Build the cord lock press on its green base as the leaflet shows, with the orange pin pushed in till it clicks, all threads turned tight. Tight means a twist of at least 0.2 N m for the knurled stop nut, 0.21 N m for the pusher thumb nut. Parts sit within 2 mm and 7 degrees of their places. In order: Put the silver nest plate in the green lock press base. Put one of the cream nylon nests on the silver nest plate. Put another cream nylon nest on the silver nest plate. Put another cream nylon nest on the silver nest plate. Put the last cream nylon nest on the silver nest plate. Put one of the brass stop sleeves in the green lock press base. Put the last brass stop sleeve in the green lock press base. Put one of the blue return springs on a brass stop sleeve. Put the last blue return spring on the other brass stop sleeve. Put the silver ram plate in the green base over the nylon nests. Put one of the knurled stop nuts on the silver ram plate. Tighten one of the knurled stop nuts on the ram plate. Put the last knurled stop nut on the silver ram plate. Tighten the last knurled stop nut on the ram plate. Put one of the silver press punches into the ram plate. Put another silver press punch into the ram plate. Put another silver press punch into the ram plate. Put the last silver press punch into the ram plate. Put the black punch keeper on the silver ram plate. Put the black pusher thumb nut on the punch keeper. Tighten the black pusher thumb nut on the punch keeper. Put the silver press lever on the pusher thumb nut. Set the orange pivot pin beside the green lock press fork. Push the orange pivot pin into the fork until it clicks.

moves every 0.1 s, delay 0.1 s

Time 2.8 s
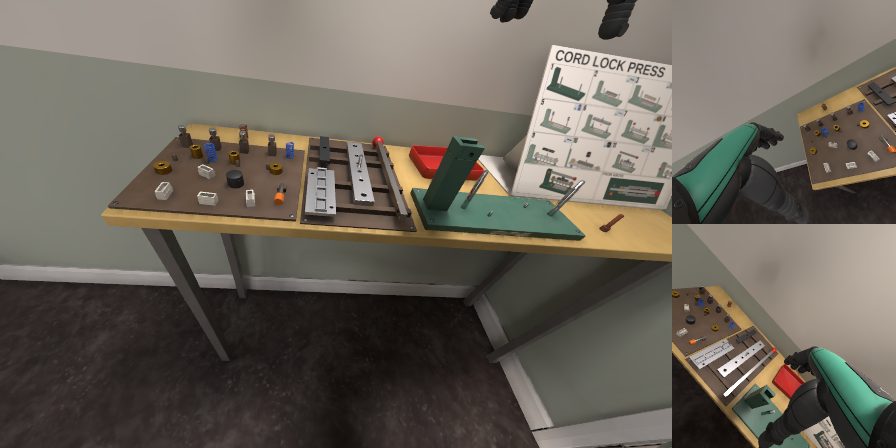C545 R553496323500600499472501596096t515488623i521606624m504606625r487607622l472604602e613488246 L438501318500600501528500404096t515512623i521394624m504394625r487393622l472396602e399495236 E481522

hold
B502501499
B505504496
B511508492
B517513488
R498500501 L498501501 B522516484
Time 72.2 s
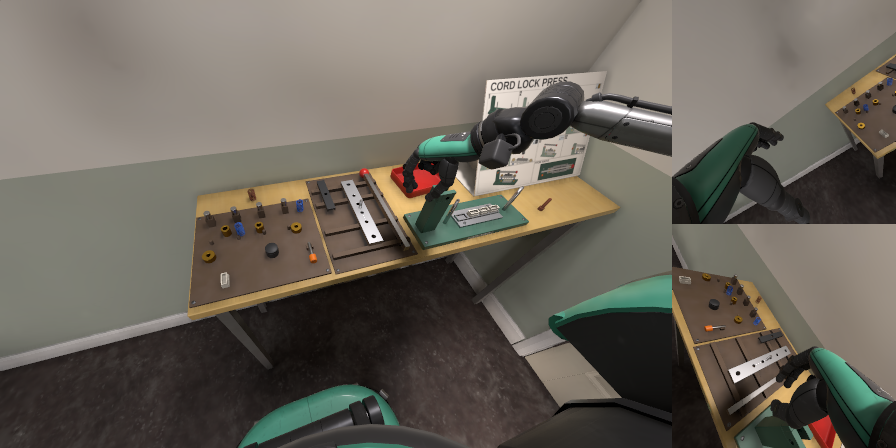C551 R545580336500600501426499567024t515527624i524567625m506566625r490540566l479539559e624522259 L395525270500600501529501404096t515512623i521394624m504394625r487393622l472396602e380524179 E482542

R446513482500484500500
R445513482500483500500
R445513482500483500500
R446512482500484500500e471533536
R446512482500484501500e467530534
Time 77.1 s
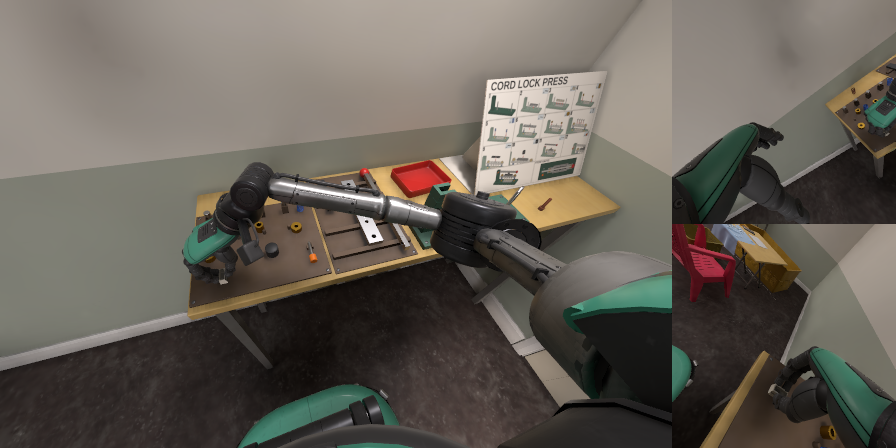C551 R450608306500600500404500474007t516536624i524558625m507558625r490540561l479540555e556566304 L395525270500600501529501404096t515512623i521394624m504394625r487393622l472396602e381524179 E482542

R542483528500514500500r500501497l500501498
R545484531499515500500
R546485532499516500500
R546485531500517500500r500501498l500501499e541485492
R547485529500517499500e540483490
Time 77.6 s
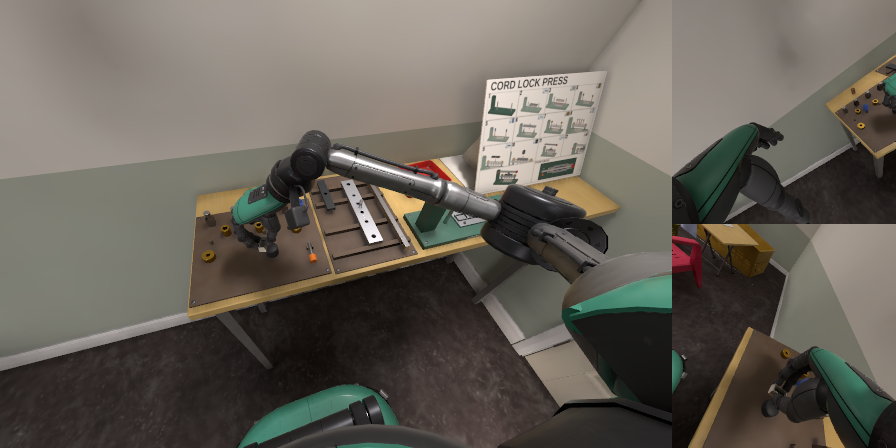C551 R471599320499600500400499499007t515536624i524558625m506558625r490541558l478540552e576562302 L395525270500600501529501404096t515512623i521394624m504394625r487393622l472396602e380524179 E482542

R548484527500516499500e539483488
R550485523499517500500r499502499l500501499
R552485520500517500500
R553484517500517499500
R553485516500517499500
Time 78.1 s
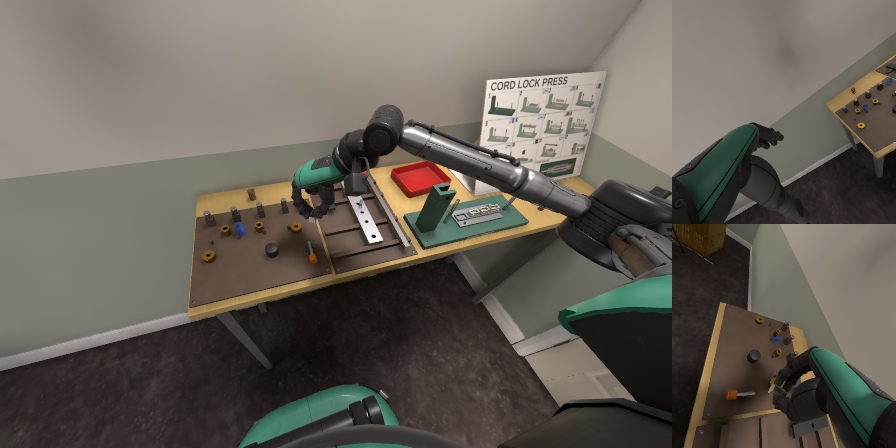C551 R497591333499600500404499529007t515536624i524558625m506558625r490543556l478542551e598553294 L395525270500600501529501404096t515512623i521394624m504394625r487393622l472396602e381524179 E482542

R553484516500517500500
R553484515499517500500
R553484514499517500500
R554485513500517499500
R555485511500517499500
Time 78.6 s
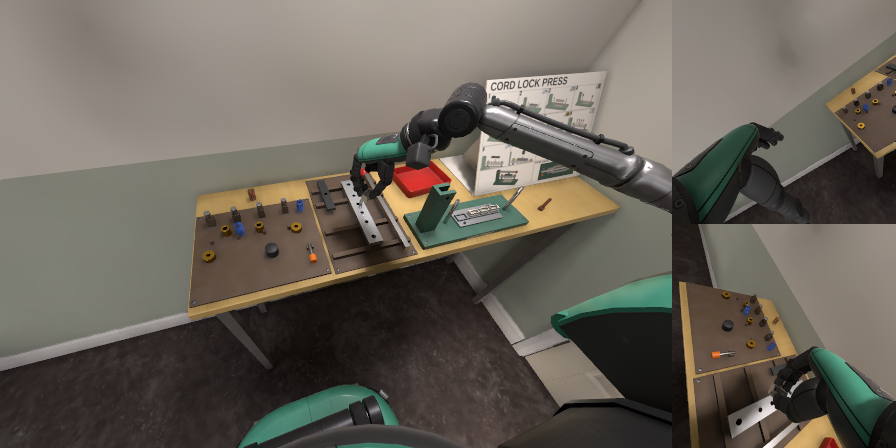C551 R525583341499600500418500557007t515536624i524558625m506558625r489543555l478542551e614540279 L395525270500600501529501404096t515512623i521394624m504394625r487393622l472396602e381524179 E482542

R555485509500516500500
R554486508500515500500
R553489508500516500500
R551493508500517500500e507479473
R550501507499517500500
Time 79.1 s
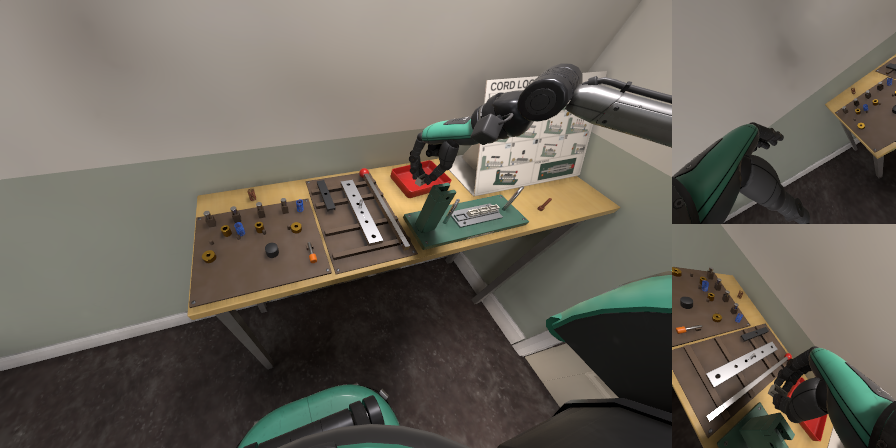C551 R553576345500600500438499579007t515536624i524558625m506558625r489543555l478542551e623524262 L395525270500600501529501404096t515512623i521394624m504394625r487393622l472396602e381524179 E482542

R550508507500517499500
R548520507500516499500
R543531507500514500500
R537540506500511500500
R531545505500509499500
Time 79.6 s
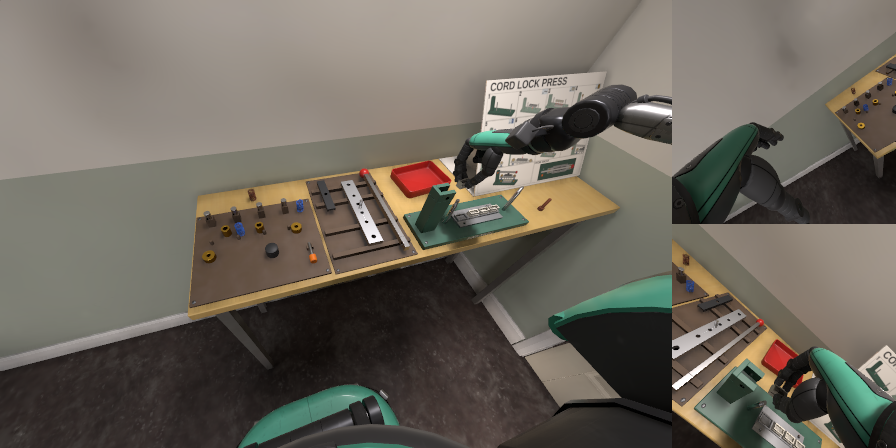C551 R578583349499600500463500593007t515536624i524558625m506558625r489543555l478542551e625517252 L395525270500600501529501404096t515512623i521394624m504394625r487393622l472396602e381524179 E482542

R523543504500506499500
R514537502500504500500
R506527501
R502516500
R500508500
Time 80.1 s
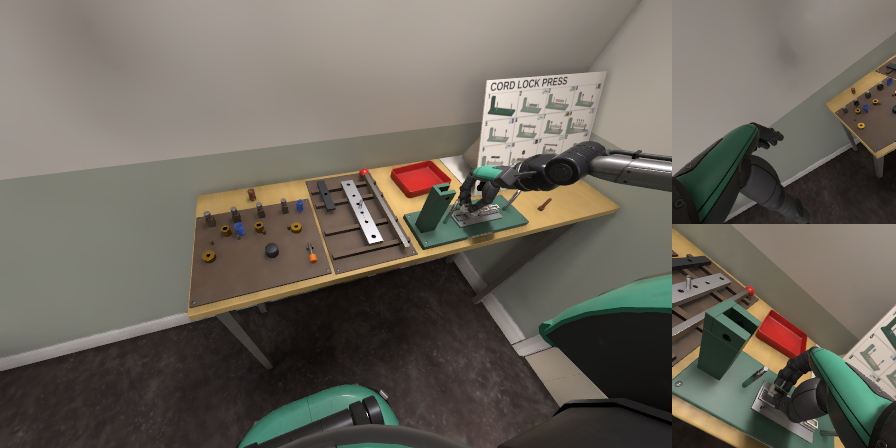C551 R589603350500600499473501596007t515536624i524558625m506558625r489543555l478542551e624520255 L395525270500600501529501404096t515512623i521394624m504394625r487393622l472396602e380524179 E482542

hold
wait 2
R500500500
hold
hold
R500501500
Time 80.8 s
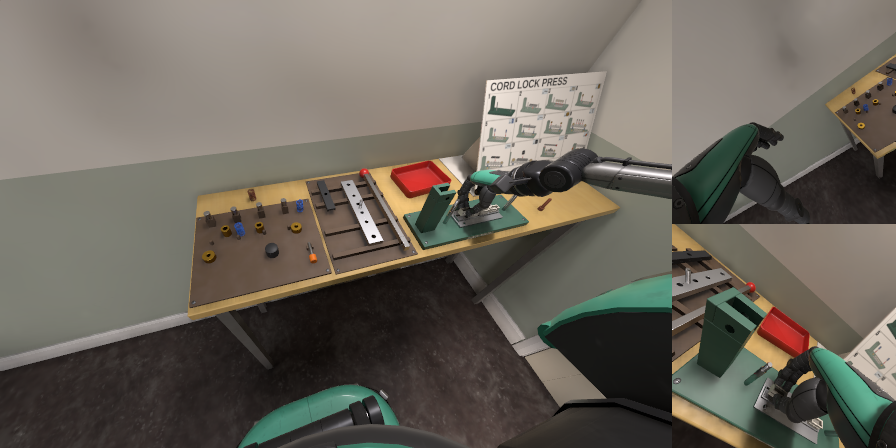C551 R589606350500600500473500596007t516536624i524558625m506558625r489543555l478542551e624520256 L395525270500600501529501404096t515512623i521394624m504394625r487393622l472396602e381524179 E482542

R500503500500498499500
R500505499500496499500
R500505499
R500504500
R500503500500499500500
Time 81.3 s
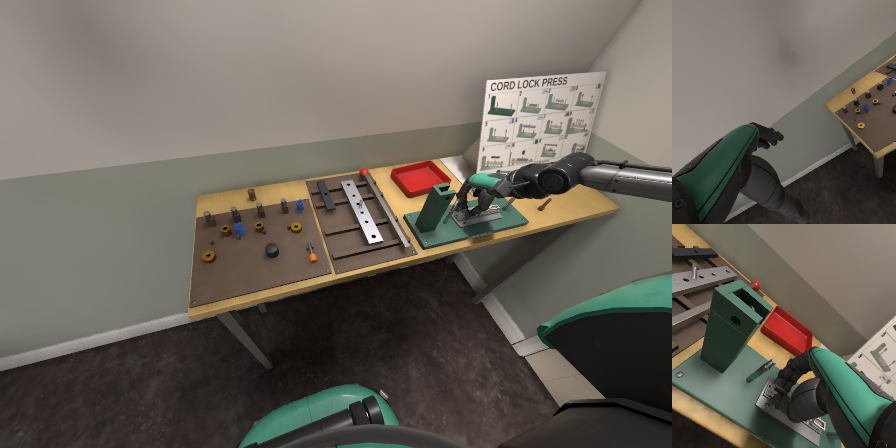C551 R589608350501600500469500595007t516536624i524558625m506558625r489543555l478542551e624521257 L395525270500600501529501404096t515512623i521394624m504394625r487393622l472396602e381524179 E482542

R500502500
R500502500
R500502500
R500502500
hold
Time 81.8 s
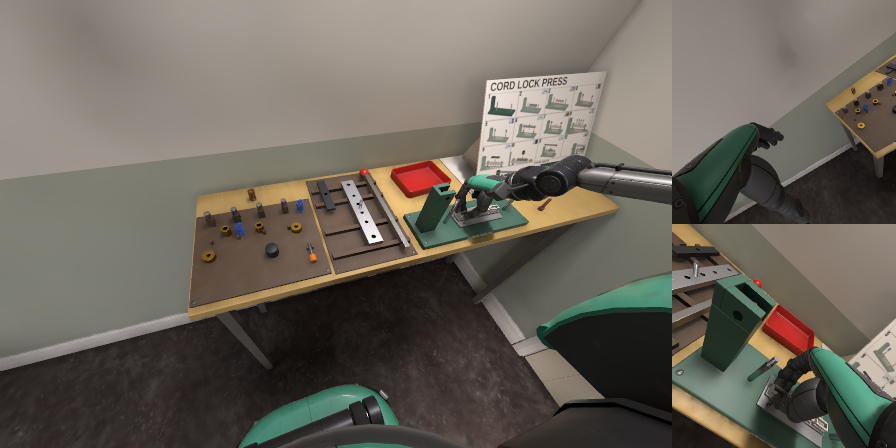C551 R589609350501600500469501595007t516536624i524558625m506558625r489543555l478542551e624522257 L395525270500600501529501404096t515512623i521394624m504394625r487393622l472396602e381524179 E482542

R500501500
hold
hold
hold
Rt500505498i499497499m500497498
Rt501500500i500499500m500499500
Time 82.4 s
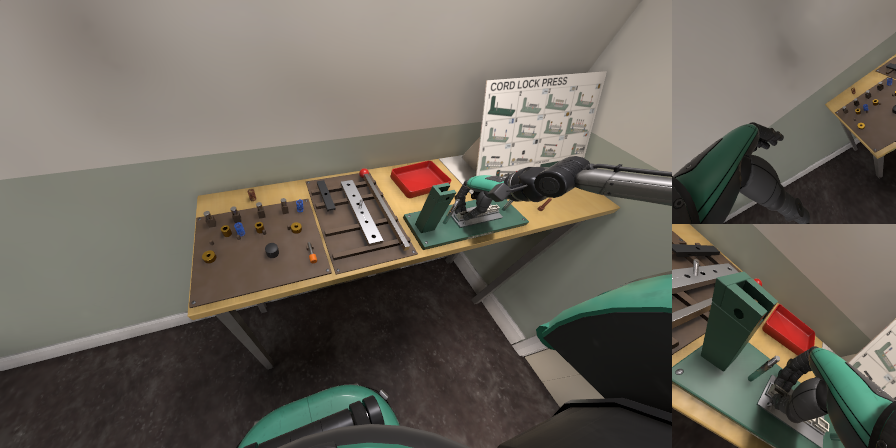C551 R589609350501600500469501595007t515536624i524558625m506558625r489543555l478542551e624522258 L395525270500600501529501404096t515512623i521394624m504394625r487393622l472396602e381524179 E482542

Rt500499500i500501500m500501500
Rt500499500i500502500m500502500
Rt500498500i500503500m500503500
Rt500498500i500503500m500503500
Rt500492500i500508500m500509500r500498504l501498503
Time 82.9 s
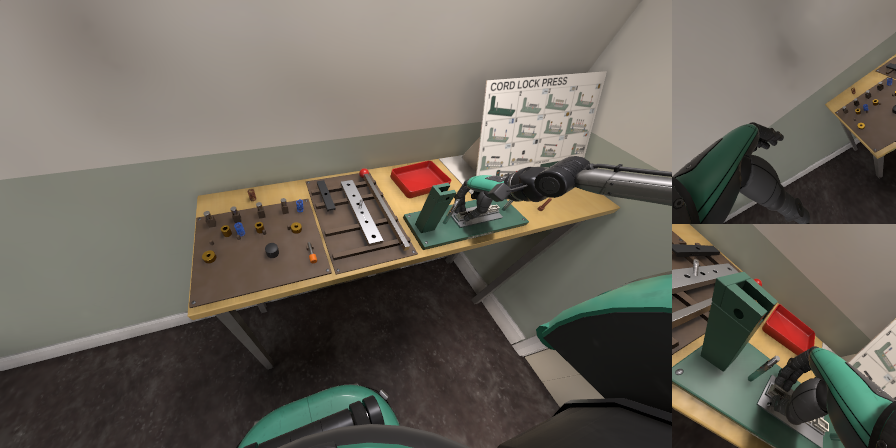C551 R589609350501600500469501595013t516533624i524561625m506561625r489543555l478542551e624522258 L395525270500600501529501404096t515512623i521394624m504394625r487393622l472396602e381524179 E482542

Rt500491500i500509500m500509500l500499503
Rm500507500r500498507l500499503
Rr500500504l501497504
Rr500500504l501498504
Rl501499503
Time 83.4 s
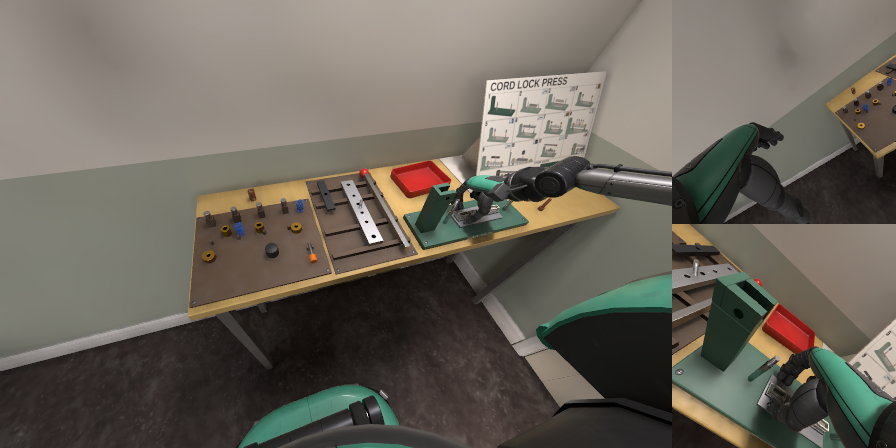C551 R589609350501600500469501595032t515524624i524570625m506570625r490541563l478539556e624522258 L395525270500600501529501404096t515512623i521394624m504394625r487393622l472396602e381524179 E482542

R499494500r500500502
R499483500l501500502
R495471499r500499501
R487462498
R478456497r500499501
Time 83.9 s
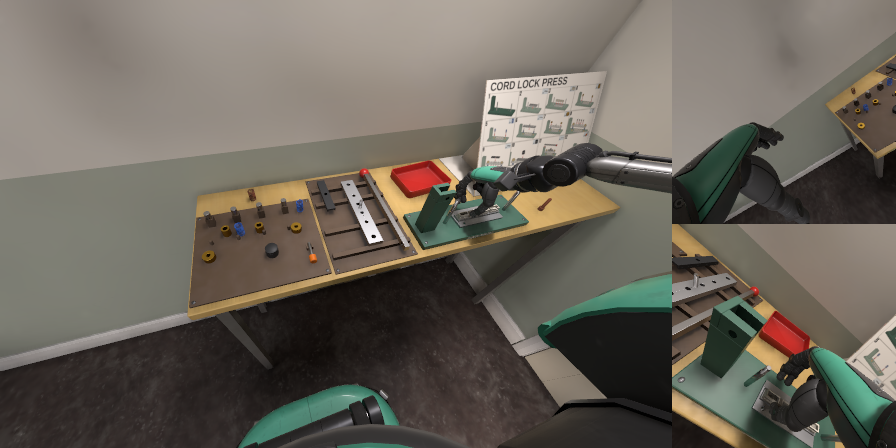C551 R588601350501600500469500595032t515523624i524571625m506570625r490541565l479538559e624520256 L395525270500600501529501404096t515512623i521394624m504394625r487393622l472396602e380524179 E482542

R472454496
R467457496500499500500
R462462496
R455473495499498500500
R449487495
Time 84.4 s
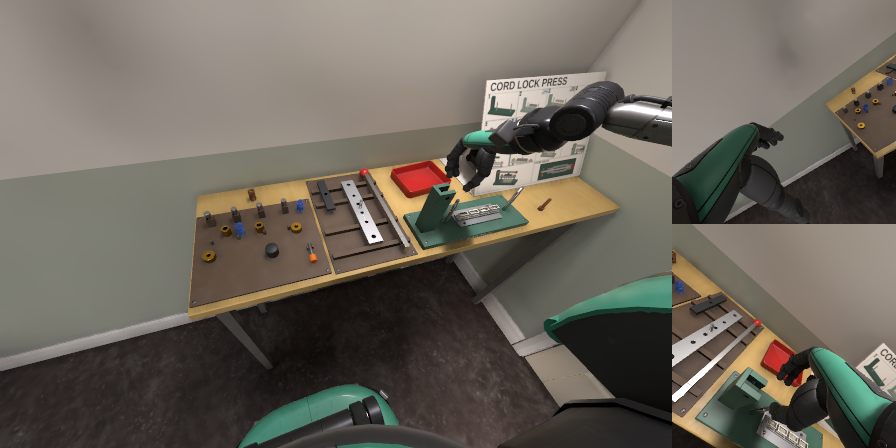C551 R571580348501600500468500595032t515523624i524571625m506570625r490540566l479538560e624517254 L395525270500600501529501404096t515512623i521394624m504394625r487393622l472396602e381524179 E482542

R446499495500498500500
R445506495
R445509494500499501500
R445510494500499501500
R445511494500498500500e476535538
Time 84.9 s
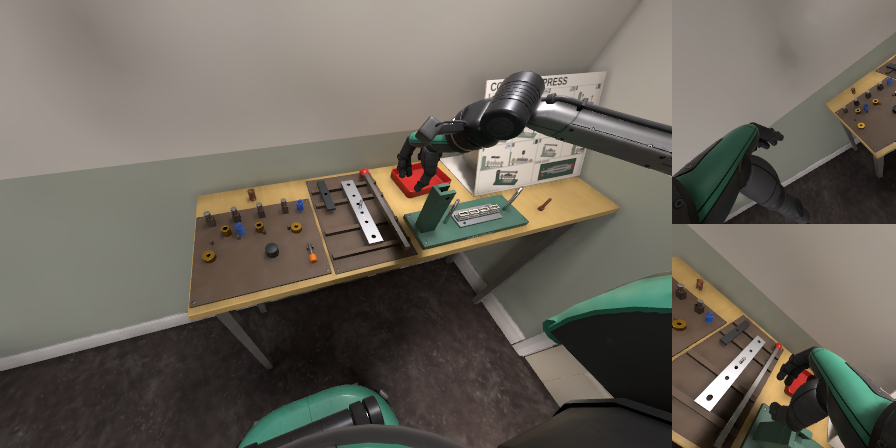C551 R543580346501600500466500594032t515523624i524571625m506570625r490540566l479538560e621531270 L395525270500600501529501404096t515512623i521394624m504394625r487393622l472396602e381524179 E482542

R445511494
R445511494500499500500
R445512494500499500500
R446511494501498500500
R446511494
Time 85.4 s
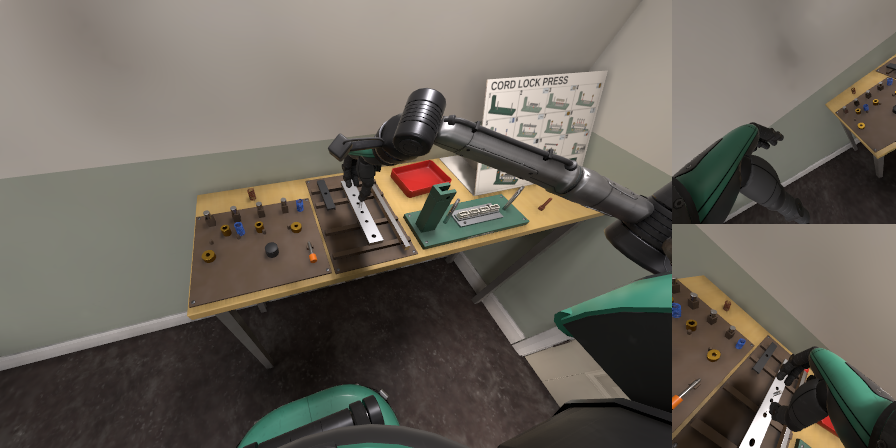C551 R514586343501600500463501593032t515523624i524571625m506570625r490540566l479538560e605549289 L395525270500600501529501404096t515512623i521394624m504394625r487393622l472396602e380524179 E482542

R446511494500498500500
R445511494
R446511494e453512517
R446511494501499501500e453509514
R446511494501498501500
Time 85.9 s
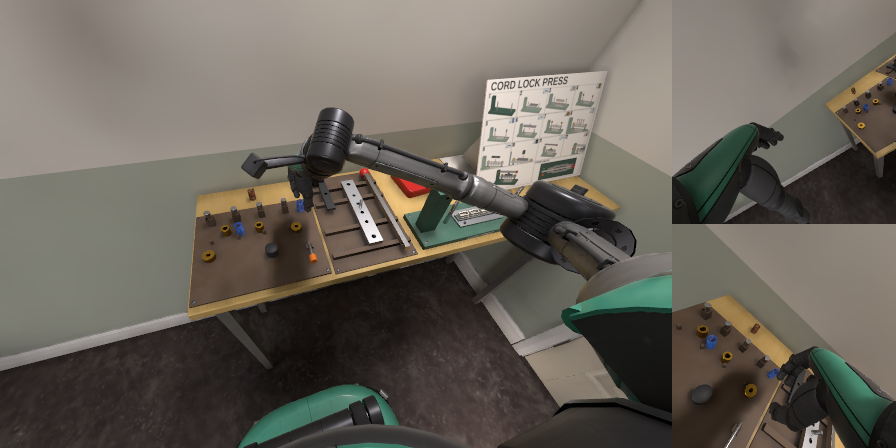C551 R486592341501600500461501592032t515523624i524571625m506570625r490540566l479538560e580560301 L395525270500600501529501404096t515512623i521394624m504394625r487393622l472396602e381524179 E482542

R446512494
R446511495501499501500
R446511494501499501500
R447511494e452500499
R449512495500499501500
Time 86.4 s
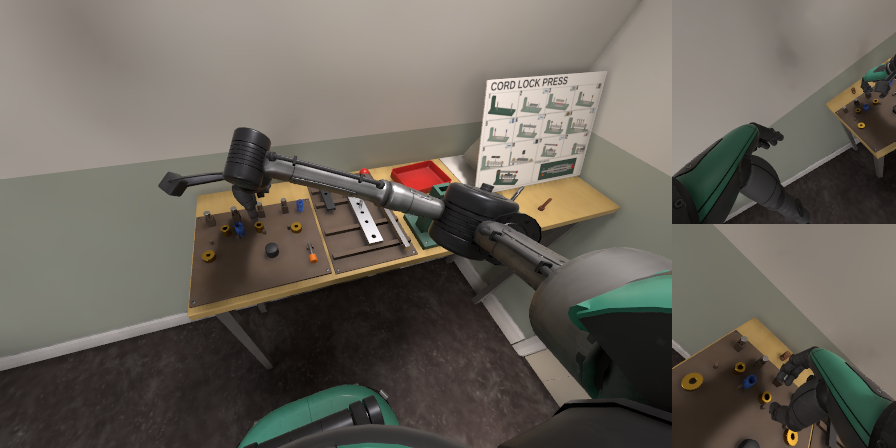C551 R457598338500600500459500591032t515523624i524571625m506570625r490540566l479538560e554564305 L395525270500600501529501404096t515512623i521394624m504394625r487393622l472396602e381524179 E482542

R458515496500498501500
R473520497
R488520499
R497514501
R501508501
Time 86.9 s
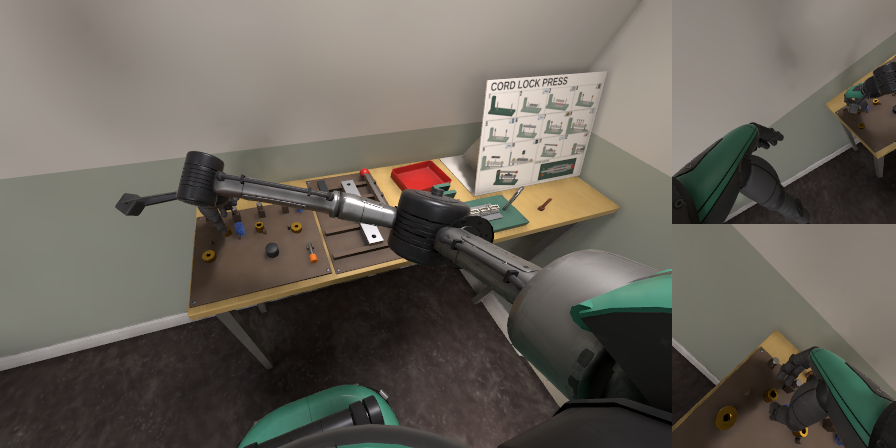C551 R442607337500600500457500590032t515523624i524571625m506570625r490540566l479538560e537565302 L395525270500600501529501404096t515512623i521394624m504394625r487393622l472396602e381524179 E482542

R501504500
hold
R500500500
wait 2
R500504500
R500508500
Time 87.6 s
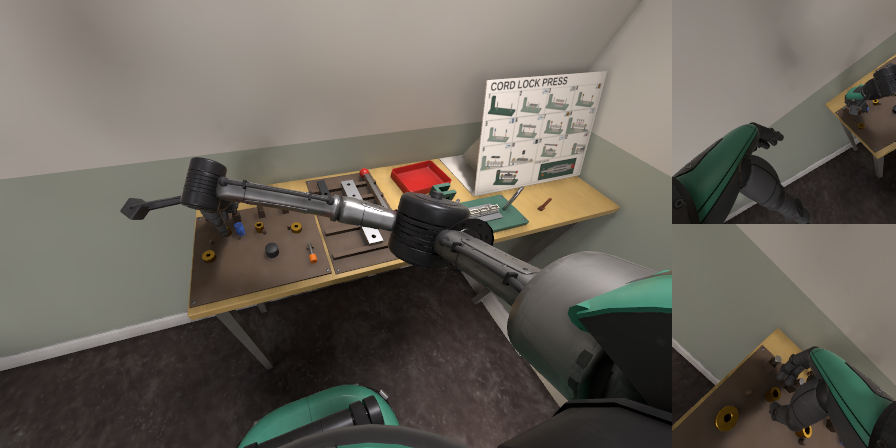C551 R442608337500600500457500590032t515523624i524571625m506570625r490540566l479538560e538566302 L395525270500600501529501404096t515512623i521394624m504394625r487393622l472396602e381524179 E482542

R500511500
R500510501
R500508500
R500504500
R500502500
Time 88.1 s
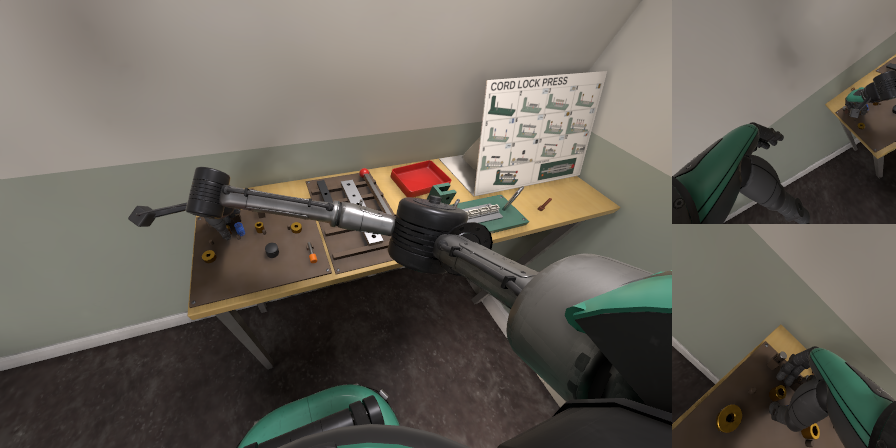C551 R442613337500600500457500590032t515523624i524571625m506570625r490540566l479538560e537567301 L395525270500600501529501404096t515512623i521394624m504394625r487393622l472396602e381524179 E482542

hold
hold
hold
Rt500505500i500495500m500495500
hold
Rt499505500i500495500m500495500
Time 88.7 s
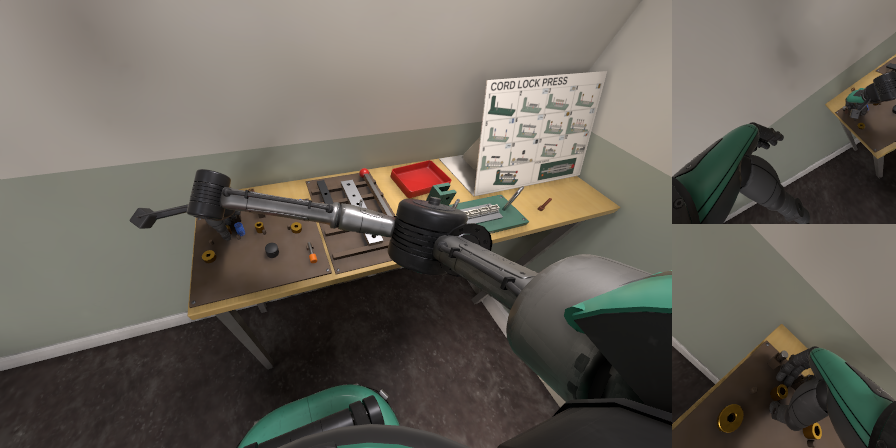C551 R442613337500600500457500590027t516526624i524568625m506568625r490540566l479538560e537568301 L395525270500600501529501404096t515512623i521394624m504394625r487393622l472396602e381524179 E482542

Rt499504500i500495500m500495500
Rt500504500i500495500m500495500
Rt500504500i500495500m500495500
Rt500504500i500494500m500495500
Rt500499500i500499500m500497500
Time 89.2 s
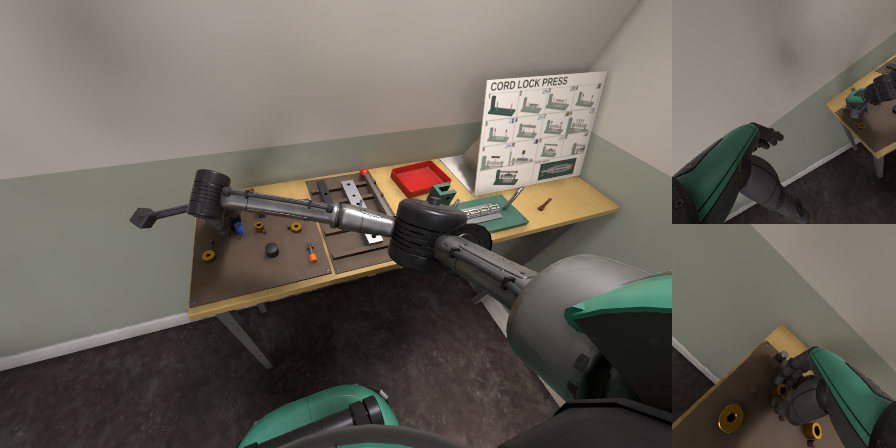C551 R442613337500600500457500590014t515531625i524561626m506561626r490540566l479538560e537568301 L395525270500600501529501404096t515512623i521394624m504394625r487393622l472396602e381524179 E482542

Rt500505499i499498499m500498499r500500499
Rt501509497i499497498m500498498r500500497l500500498
R500494500l501500497
R500484499t501509498i499496499m500496499r500500497
R504472500t500507498i499495499r500500497l501500497e504489508
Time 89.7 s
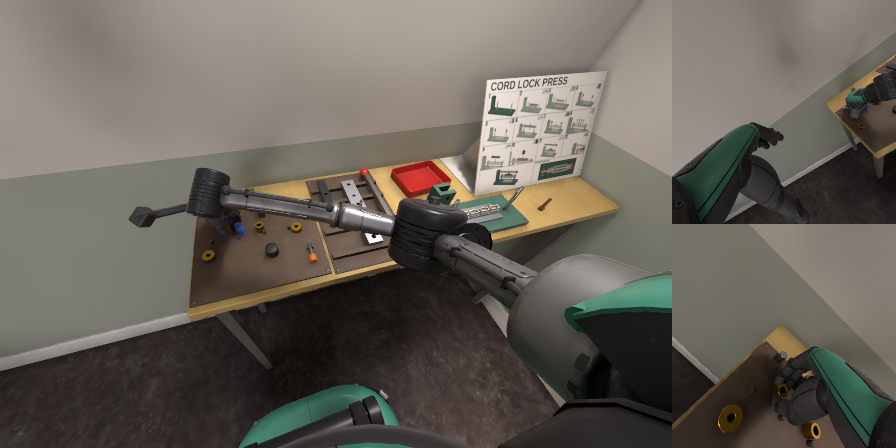C551 R442612337500600500457500590013t515533624i524560625m506560625r490540563l479539557e537567301 L395525270500600501529501404096t515512623i521394624m504394625r487393622l472396602e381524179 E482542

R512465501m500495498r500500497e510486510
R525466504500501500500r500500497l500500498e522489510
R540473505e536494509
R552480507500501499500m500497499r500501498l500501499
R556482508500501499500
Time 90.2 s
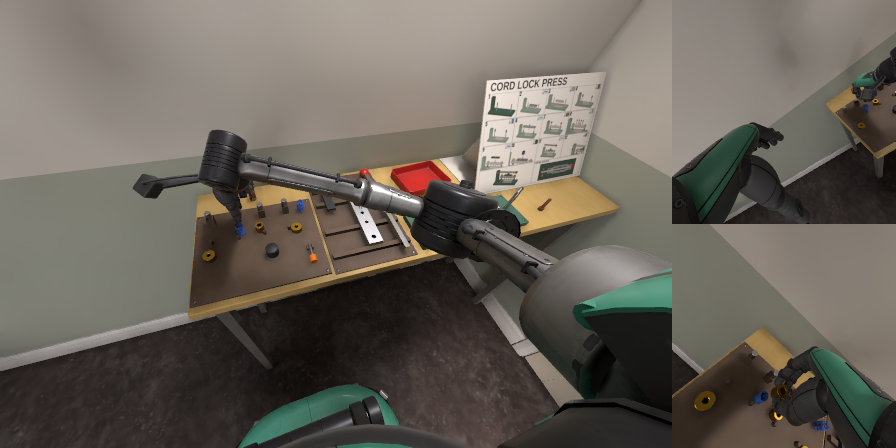C551 R454597338499600501458499591012t515532624i524559625m506559625r490540560l479539554e547563305 L395525270500600501529501404096t515512623i521394624m504394625r487393622l472396602e381524179 E482542

R556483508499502499500
R555484508499502500500r500501499l500501499
R555484507e550490494
R556484508500501499500
R556484508499502499500r500501499l500501499
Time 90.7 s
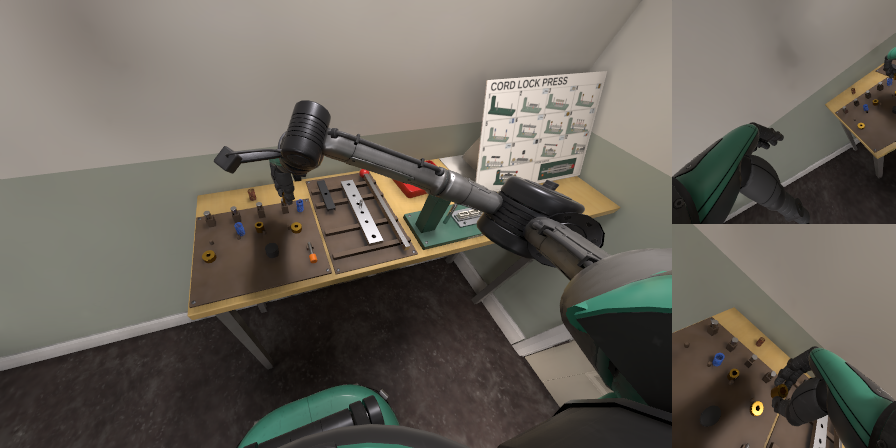C551 R483588342499600501460499592012t515532624i524559626m507559626r490541558l479540553e573560304 L395525270500600501529501404096t515512623i521394624m504394625r487393622l472396602e381524179 E482542

R556484507
R556484508499502500500
R556484508
R556484508500502499500e544476475
R555483508
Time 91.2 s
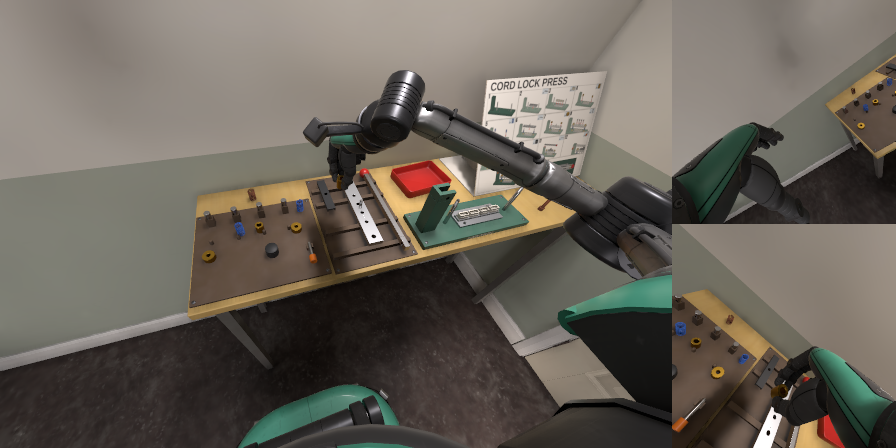C551 R511580346499600501463499593012t515532624i524559626m507559626r490542557l478541552e597553295 L395525270500600501529501404096t515512623i521394624m504394625r487393622l472396602e381524179 E482542

R555483508500501500500
R555483507499502500500
R555483507
R555483508500502500500
R555483508
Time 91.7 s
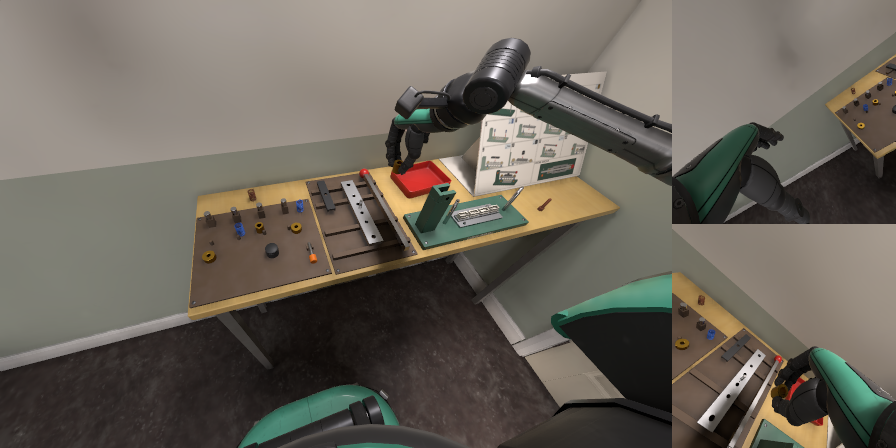C551 R540572349500600500466500594012t515532624i524559626m507559626r490542557l478541552e616538278 L395525270500600501529501404096t515512623i521394624m504394625r487393622l472396602e381524179 E482542

R555483508500502500500
R554483507
R555483507
R555483508500502500500e506483475
R555484508
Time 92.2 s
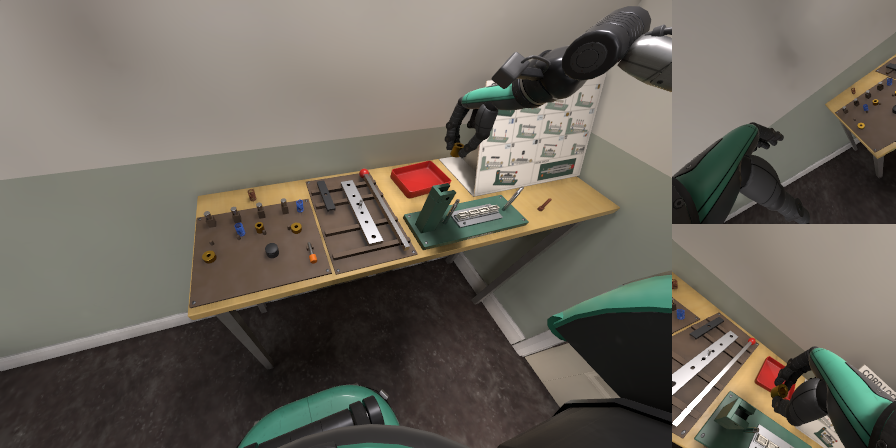C551 R569563353500600501468499595012t515532624i524559626m507559626r490542557l478541552e624522260 L395525270500600501529501404096t515512623i521394624m504394625r487393622l472396602e381524179 E482542

R555484507500502500500
R555484507
R555483508500502499500
R555484508
R552494507
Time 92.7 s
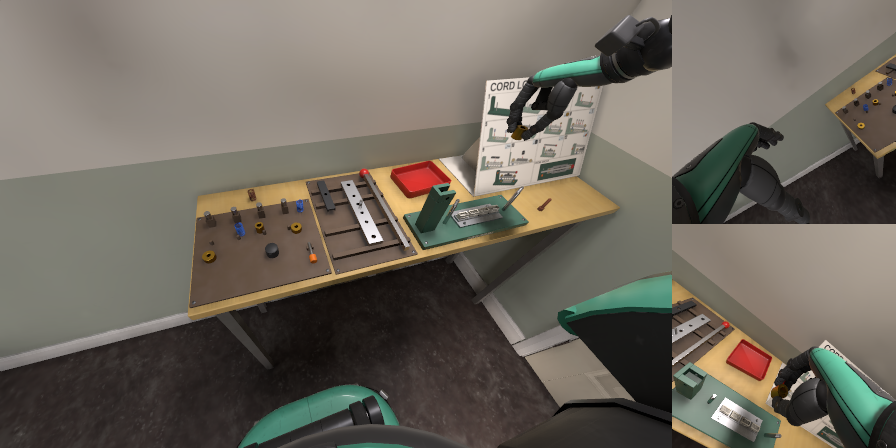C551 R598555357500600500471500596012t515532624i524559626m507559626r490542557l478541552e625517252 L395525270500600501529501404096t515512623i521394624m504394625r487393622l472396602e381524179 E482542

R547510506500501500500i500497499m499496498
R539528506500502500500
R530543505
R521551503
R518552503
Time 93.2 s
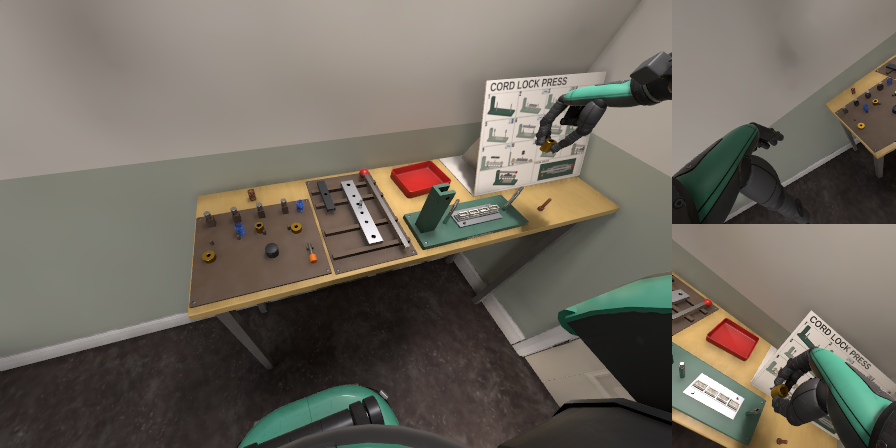C551 R618567359500600500473500596012t515532624i524559625m506559625r490542557l478541552e625518252 L395525270500600501529501404096t515512623i521394624m504394625r487393622l472396602e381524179 E482542

R515546502500501499500
R509538501
R504527500
R501516500
R500508500
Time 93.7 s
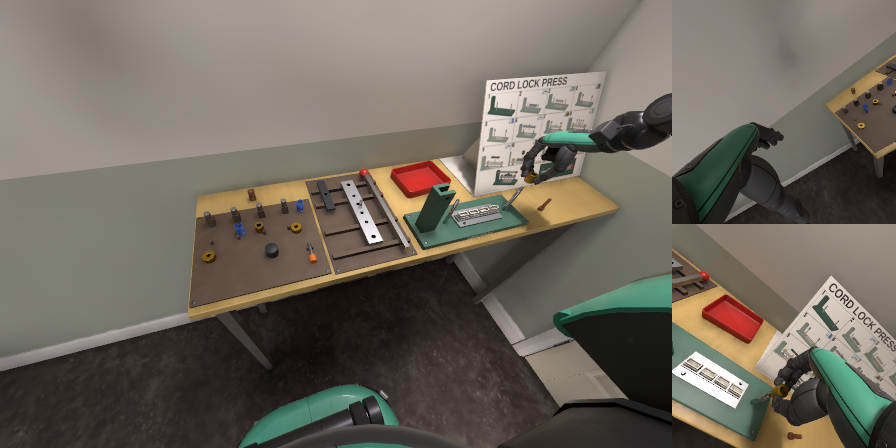C551 R624587360500600500474500596012t515532624i524559625m506559625r490542557l478541552e625521255 L395525270500600501529501404096t515512623i521394624m504394625r487393622l472396602e380524179 E482542

R500503500
hold
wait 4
R500500500
R499502500500500501500
R499504501
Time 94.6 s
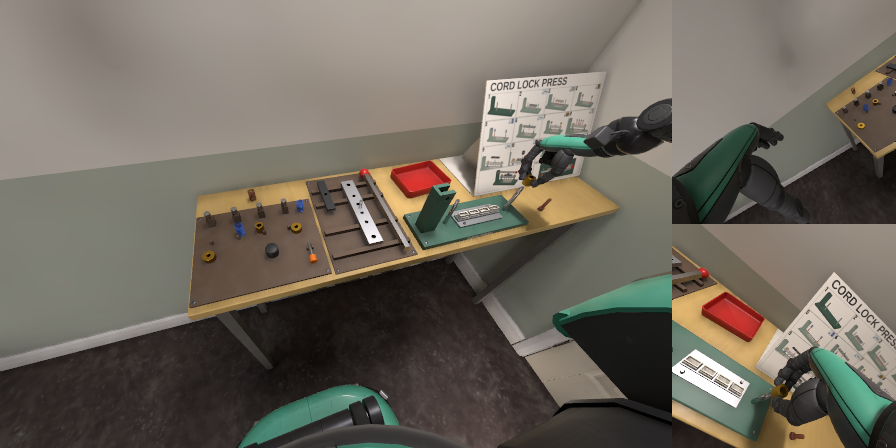C551 R624588360501600500474500596012t515532624i524559625m506559625r490542557l478541552e625522255 L395525270500600501529501404096t515512623i521394624m504394625r487393622l472396602e381524179 E482542

R499505501500499501500
R499504500
R499503500
R500502500
R500502500
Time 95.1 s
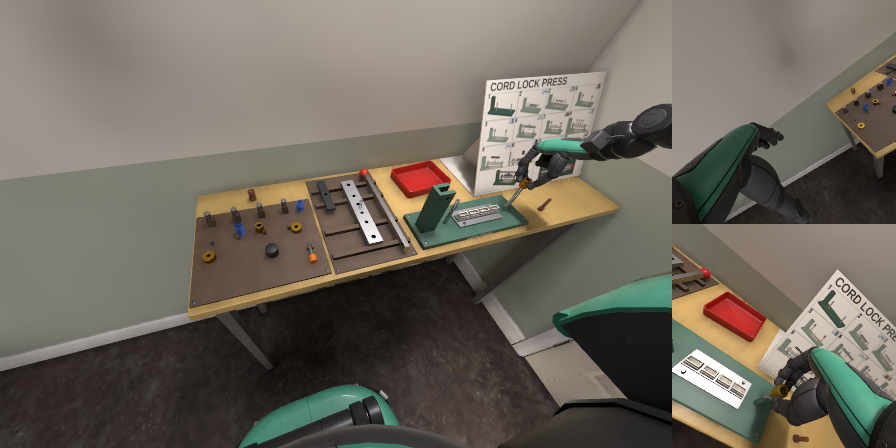C551 R623591360499600500473500596012t515532624i524559625m506559625r490542557l478541552e625523256 L395525270500600501529501404096t515512623i521394624m504394625r487393622l472396602e381524179 E482542

R500502500
R500502500
R500503500
R500503499
R500504499i499496499
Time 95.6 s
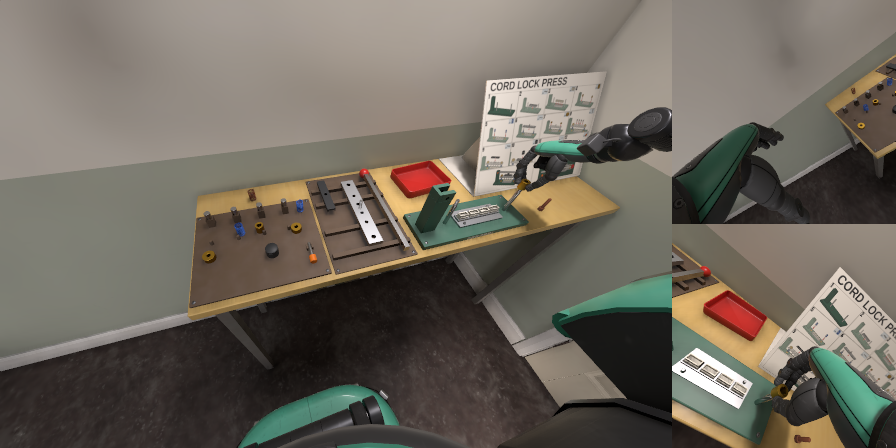C551 R623592360499600500473500596012t515532624i524559625m506559625r490542557l478541552e625523257 L395525270500600501529501404096t515512623i521394624m504394625r487393622l472396602e381524179 E482542

R500504500
R500505500
R500504500
R500503500
R500502500
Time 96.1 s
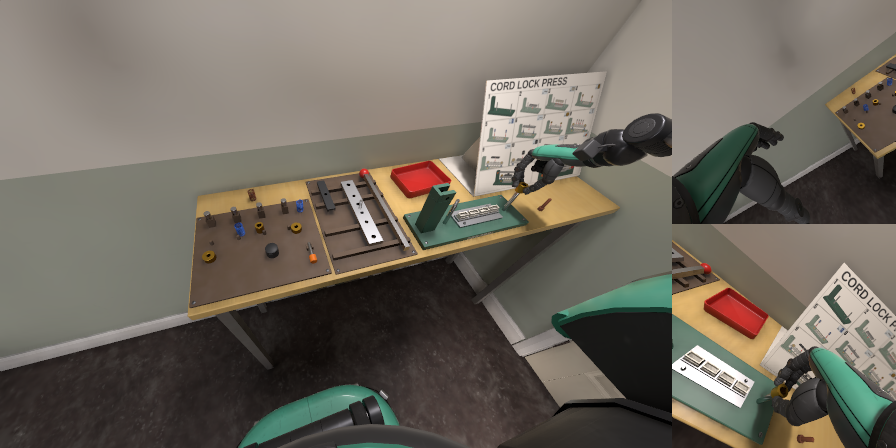C551 R623594360499600500473500596012t515532624i524559626m506559625r490542557l478541552e625523257 L395525270500600501529501404096t515512623i521394624m504394625r487393622l472396602e381524179 E482542

R500502500
R500502500
R500503500
R500504500
R500505500
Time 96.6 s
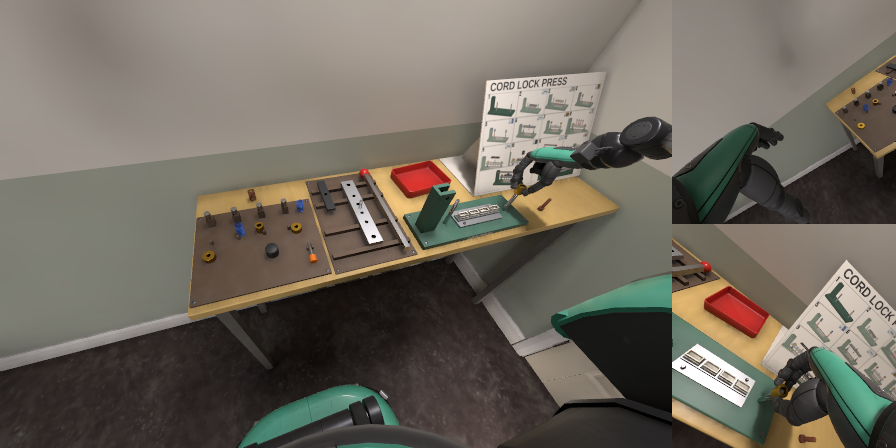C551 R623596360499600500473500596012t515532624i524559626m506559625r490542557l478541552e625524257 L395525270500600501529501404096t515512623i521394624m504394625r487393622l472396602e381524179 E482542

R500505500
R500505500
R500505500
R500506500
R500506500
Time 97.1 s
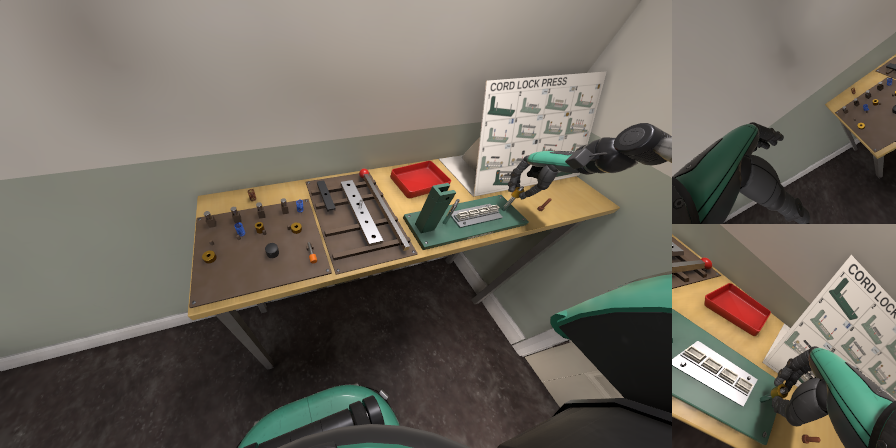C551 R623599360499600500473500596012t515532624i524559626m506559625r490542557l478541552e624524258 L395525270500600501529501404096t515512623i521394624m504394625r487393622l472396602e381524179 E482542

R500505500
R500505500
R500505500
R500505500
R500505501
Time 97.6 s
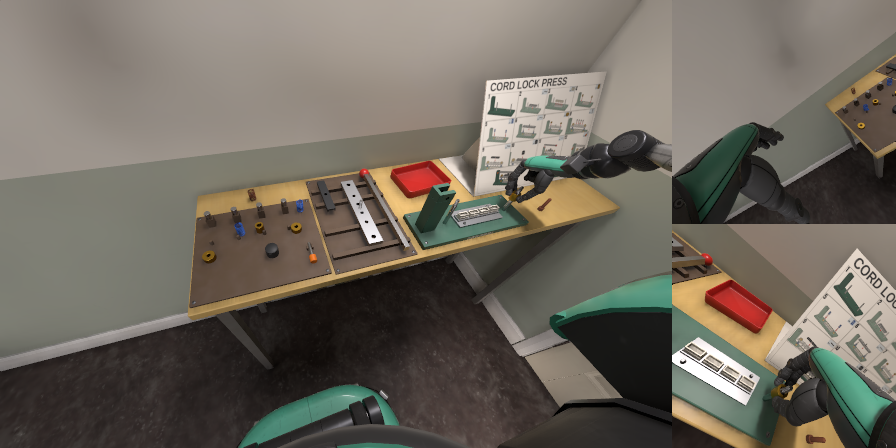C551 R623602360499600500473500596012t515532624i524559626m506559625r490542557l478541552e624525259 L395525270500600501529501404096t515512623i521394624m504394625r487393622l472396602e381524179 E482542

R500506501
R500506500
R500506500
R500505500
R500505500
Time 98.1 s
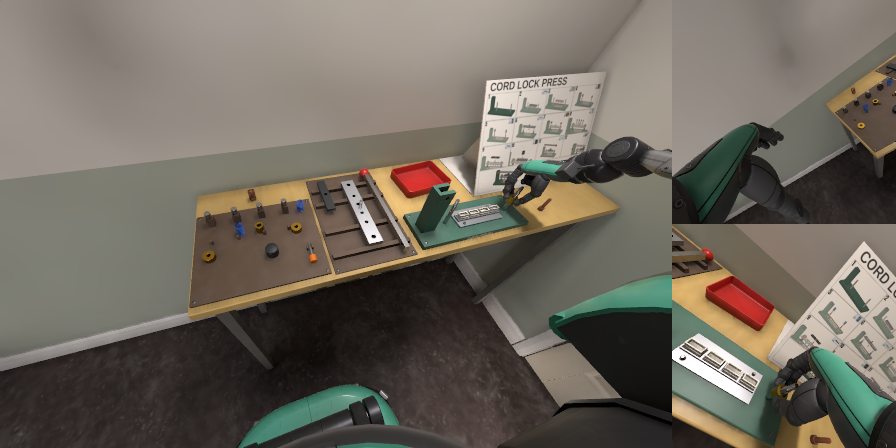C551 R623605360499600500473500596012t515532624i524559625m506559625r490542557l478541552e624526260 L395525270500600501529501404096t515512623i521394624m504394625r487393622l472396602e381524179 E482542

R500505500
R500506500
R500506500
R500506500
R500505500
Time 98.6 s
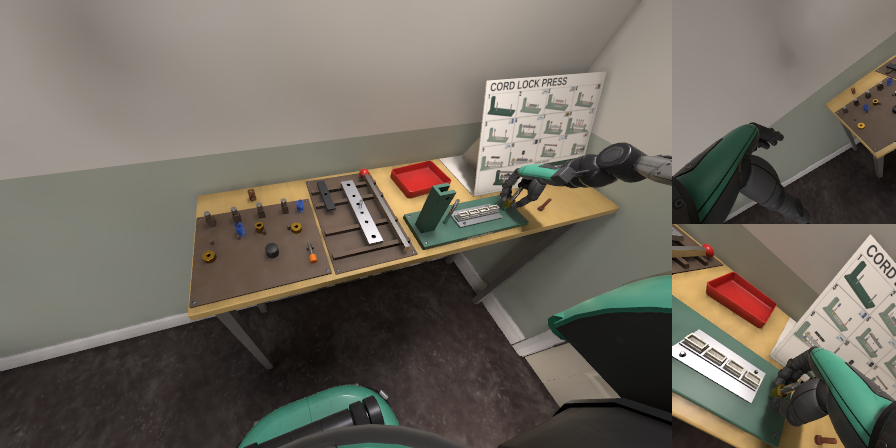C551 R623608360499600500473500596012t515532624i524559625m506559625r490542557l478541552e624527260 L395525270500600501529501404096t515512623i521394624m504394625r487393622l472396602e381524179 E482542

R500505500
R500505501
R500505501
R500504500m501498499
R500503500
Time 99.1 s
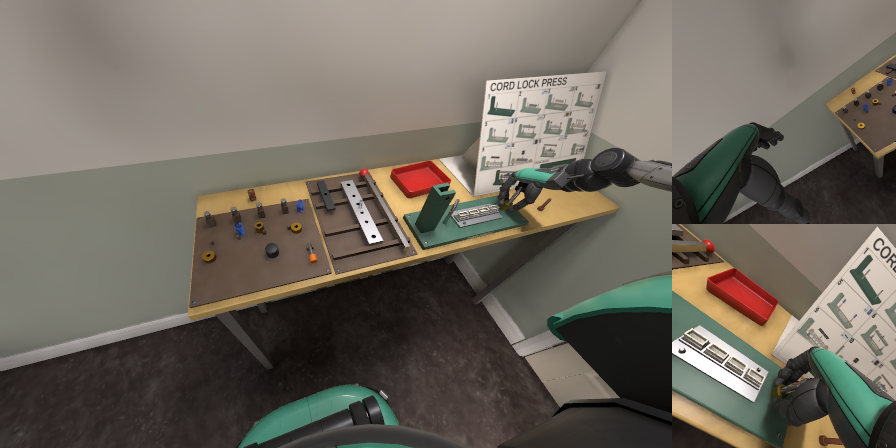C551 R623611360499600500473500596012t515532624i524559625m506559625r490542557l478541552e624528262 L395525270500600501529501404096t515512623i521394624m504394625r487393622l472396602e381524179 E482542

hold
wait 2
R500500500t500505499i499497499
Rt500501500i500499500m500499500
Rt500499500i500501500m500501500
Rt500499500i500502500m500502500
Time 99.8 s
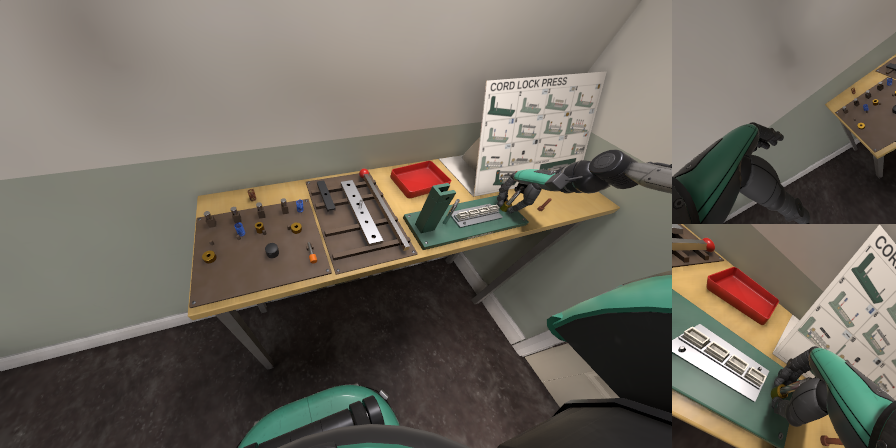C551 R623611360499600500473500596013t515531624i524559626m507559625r490542557l478541552e624528262 L395525270500600501529501404096t515512623i521394624m504394625r487393622l472396602e381524179 E482542

Rt500498500i500502500m500502500
Rt500498500i500503500m500503500
Rt500494500i500508500m500508500r500500502l500500502
Rt500496500i500508500l501498503
Rr500499506l501497503
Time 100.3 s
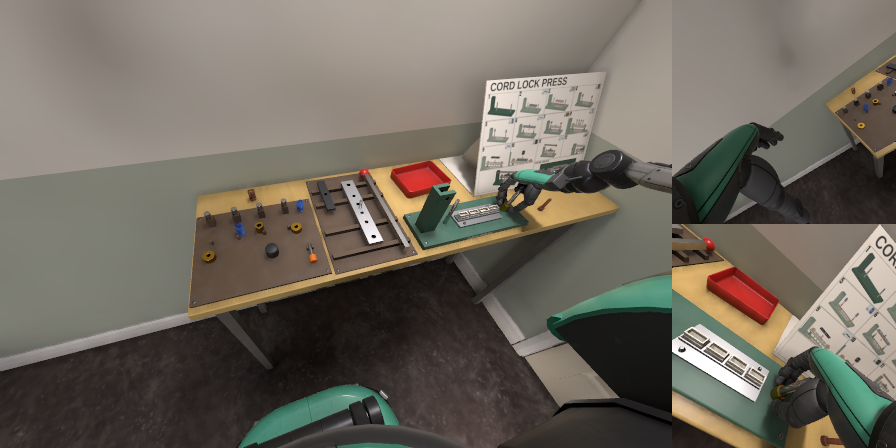C551 R623611360499600500473500596022t515527625i524564626m507564625r490542558l478541552e624528262 L395525270500600501529501404096t515512623i521394624m504394625r487393622l472396602e381524179 E482542

Rl500499502
Rr500499505l500500502
Rr500500502l500500502
R500496500r500500502
R500486500l500500502
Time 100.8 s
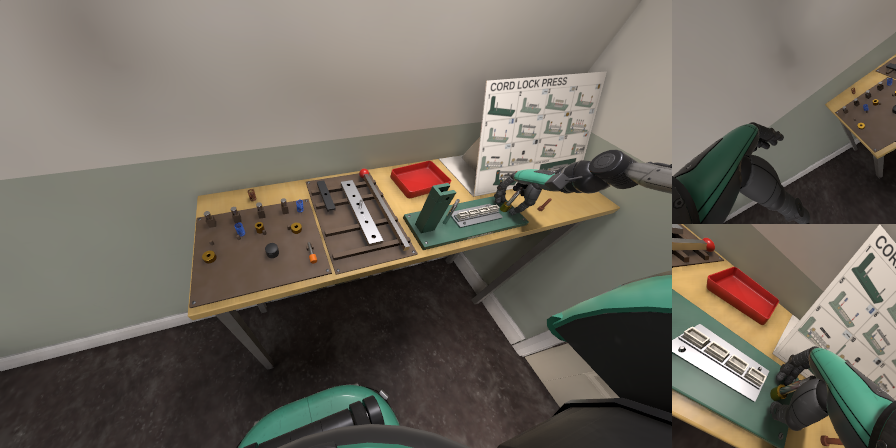C551 R623611360499600500473500596030t514524625i524569626m507569625r490541565l479539557e624528262 L395525270500600501529501404096t515512623i521394624m504394625r487393622l472396602e381524179 E482542

R500474500
R500461500l500500502
R498453499
R495447499
R490446498500501500500
